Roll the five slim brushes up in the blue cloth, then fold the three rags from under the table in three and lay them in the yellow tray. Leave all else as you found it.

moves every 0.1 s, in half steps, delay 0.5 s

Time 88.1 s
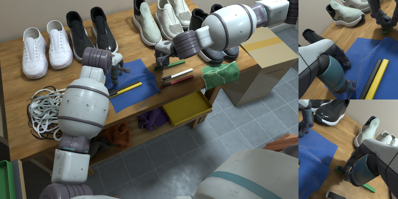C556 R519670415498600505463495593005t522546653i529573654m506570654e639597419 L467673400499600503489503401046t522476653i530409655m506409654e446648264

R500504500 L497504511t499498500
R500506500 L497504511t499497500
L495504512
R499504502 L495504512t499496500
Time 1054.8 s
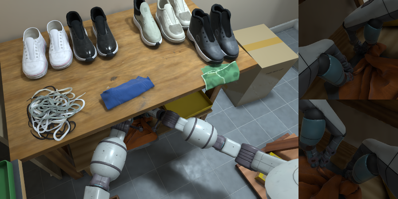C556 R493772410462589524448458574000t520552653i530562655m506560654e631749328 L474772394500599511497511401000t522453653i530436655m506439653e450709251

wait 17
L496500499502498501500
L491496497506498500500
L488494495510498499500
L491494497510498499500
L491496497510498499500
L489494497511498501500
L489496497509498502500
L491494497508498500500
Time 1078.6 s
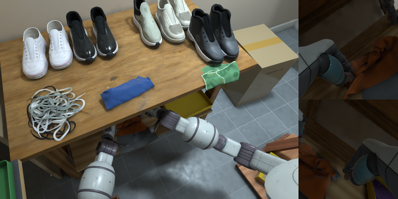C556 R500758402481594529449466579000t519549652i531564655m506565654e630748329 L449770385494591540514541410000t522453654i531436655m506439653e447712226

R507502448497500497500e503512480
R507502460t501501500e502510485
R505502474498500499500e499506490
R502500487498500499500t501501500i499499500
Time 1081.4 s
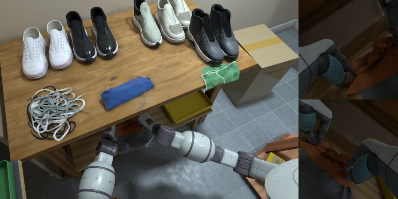C556 R494769389480593532450462578000t521549654i530564655m506562655e628753320 L449770385494591540514541410000t522453654i531436655m506439653e447712226

R500506500
Rm501496498
R500504500
hold
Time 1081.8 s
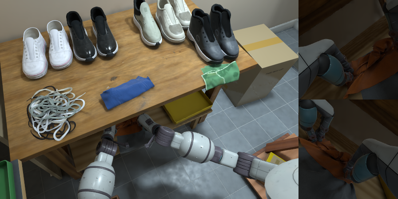C556 R493772389480593532450462578000t521552653i530564655m505560654e627753320 L449770385494591540514541410000t522453654i531436655m506439653e447712226

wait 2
R502504499
R507504494
R514504490
R517504489
R519504488502500501500
R519504488e524506495
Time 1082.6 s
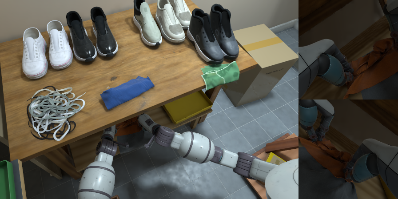C556 R493772389480593532450462578000t520552654i530563655m506559654e627753319 L449770385494591540514541410000t522453654i531436655m506439653e447712226

R519504486e524506497
R519504486
R519504486500500500500
R519504488502500501500
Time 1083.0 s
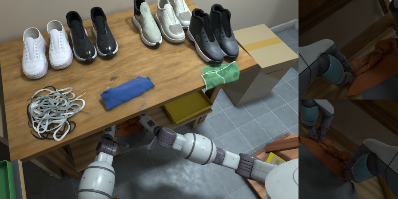C556 R496772387479592532450461578000t521552654i530563655m506559654e631755317 L449770385494591540514541410000t522453654i531436655m506439653e447712226

R519504488
R519504488
R517504489
R512504492
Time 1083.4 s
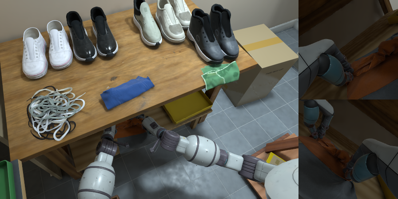C556 R500772384478592533450460577000t521552654i530563655m506559654e635756316 L449770385494591540514541410000t522453654i531436655m506439653e447712226

hold
hold
hold
hold
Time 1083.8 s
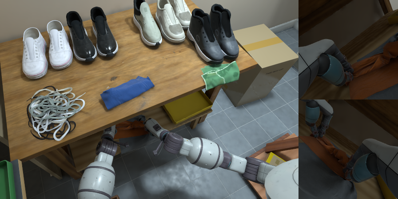C556 R504772381478591534451459577000t521552654i530563655m506560654e639757314 L449770385494591540514541410000t522453654i531436655m506439653e447712226

hold
hold
hold
hold
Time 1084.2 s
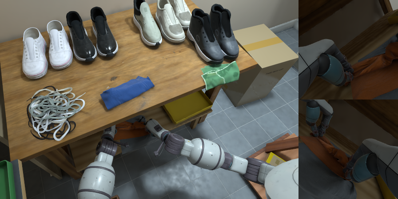C556 R504772381478591534451459577000t521552654i530563655m506560654e640758314 L449770385494591540514541410000t522453654i531436655m506439653e447712226

R496504507
R493504517
R492504521499500498500
R490504522498500499500e489490518
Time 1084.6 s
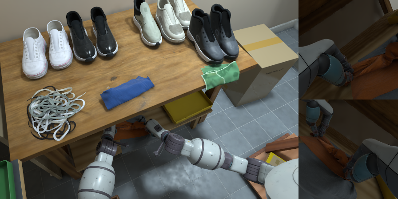C556 R504772381478591534451459577000t521552654i530563655m506560654e640758314 L449770385494591540514541410000t522453654i531436655m506439653e447712226

R490504522e489490518
R489504520e488492514
R489504520499500498500
R490504522
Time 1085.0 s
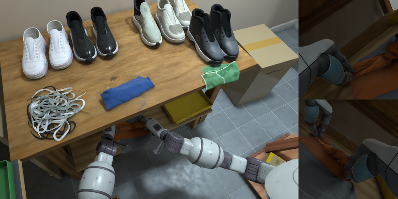C556 R503772383478591534451460577000t520552654i530563655m506559654e639757314 L449770384494591540514541410000t522453654i531436655m506439653e447712226

R490504522498500499500
R489504520
hold
hold
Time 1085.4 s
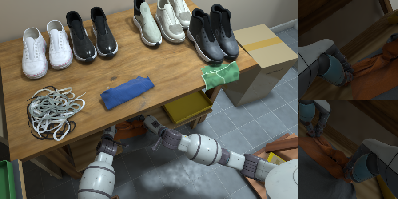C556 R501772387479592533450461578000t520552654i530563655m506559654e636755318 L450770384494591540514541410000t522453654i531436655m506439653e447712226

R501504502
hold
hold
hold
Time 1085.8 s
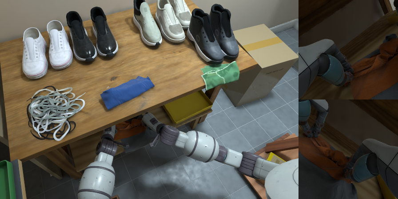C556 R499772391479593532450462578000t521552654i530563655m506559654e633754320 L449770384494591540514541410000t522453654i531436655m506439653e447712226

R502494501t503517494i499488495m500498498
R507482502t502505497i499499499m500507500
R510468505t501487499i499514500m499517501
R511462507500496500500t501480500i500520500m500523503
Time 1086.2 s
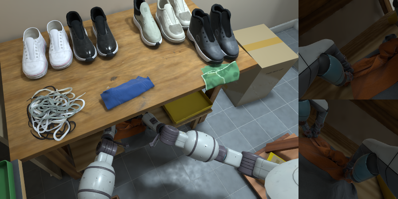C556 R499772391479593532450462578000t521552654i530563655m506558654e633754320 L449770384494591540514541410000t522453654i531436655m506439653e447712226

R512468513500488500500t501480500i500521499m500516500e523482535
R511476517500480500500m501512500e535474546
R511482524500476500500
R512486526500474500500i500502500
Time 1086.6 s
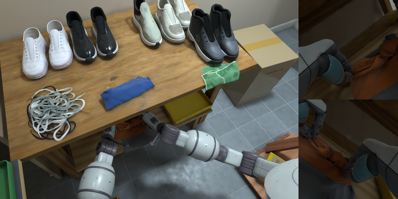C556 R500770391479593532450462578000t520550653i530563655m506562653e633754321 L449770385494591540514541410000t522453654i531436655m506439653e447712226

R512488528498474501500
R513486530498474501500
R513484530498474501500
R512486528498476501500
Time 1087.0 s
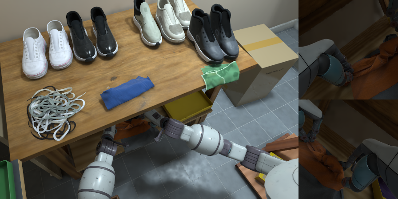C556 R502763394476592530442462572033t521531653i530585655m506584654e638750327 L449770385494591540514541410000t522453654i531436655m506439653e447712226

R509488522498480501500
R506492515500486500500
R505496509
hold
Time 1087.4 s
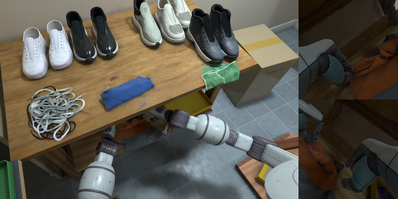C556 R505760400471593524428462559036t521530653i530586655m506586654e648741340 L449770385494591540514541410000t522453654i531436655m506439653e447712226

hold
hold
R491502497498504499500t500497500i500503500m500504500
R483502493495510497500
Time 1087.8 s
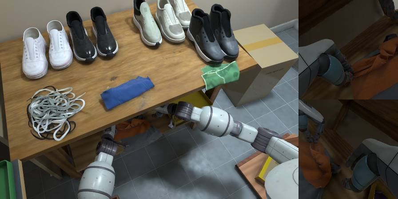C556 R507758403469593522423462551036t521530653i530586655m506586654e652736345 L449770385494591540514541410000t522453654i531436655m506439653e447712226

R474500489494518495500m500503500
R469500488494522493500
R465500488493524492500e433510487
R465500488493524492500
R465500488493524492500
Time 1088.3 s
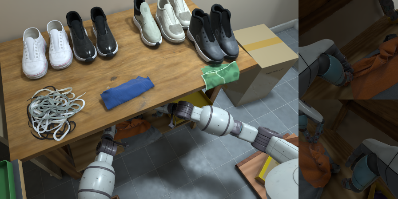C556 R506758403469593521423463552037t521529653i530587655m506587654e652736345 L450770385494591540514541410000t522453654i531436655m506439653e447712226

R464502486493524492500
R464502486493524492500
R465504488495522491500
R467512489496516493500
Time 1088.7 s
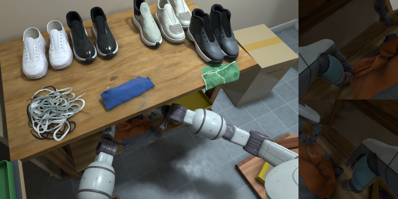C556 R500759401476595520430469565042t521527653i530589655m506590655e640739342 L449770385494591540514541410000t522453654i531436655m506439653e447712226

R468520491498508494500
R475522495499504498500
R485516498
R493514498
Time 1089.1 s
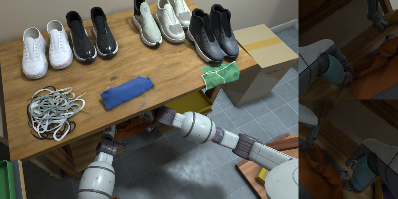C556 R493759398485597517441477578042t521527653i530589655m506590655e625740338 L449770385494591540514541410000t522453654i531436655m506439653e447712226

R498514501
R500514500
R500512500e505500503
R500512500
